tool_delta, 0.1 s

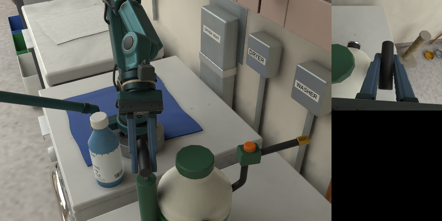R -60 460 455, 5 67 -74, -99 -9 -14, 21. Camera 702, -3 59 80, 100 4 0

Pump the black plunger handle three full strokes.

R500500500500498501479
